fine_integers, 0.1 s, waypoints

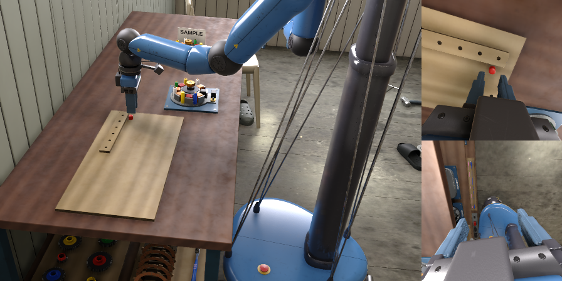R 178 -493 108, 0 0 -100, -94 -33 0, 94. L 590 82 55, 0 1 -100, 19 -98 -1, 28. Base. Camera 111 1288 783, 14 -82 -55, -98 -21 5
17824,-49334,10764,-25575,18200,42,9400,58966,8212,5540,-31204,-3016,-53,2764,0,0,0

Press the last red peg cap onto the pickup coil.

17825,-49302,10757,-25661,18084,43,9400,58965,8206,3846,-31213,-2817,-74,2264,-28,7,-7
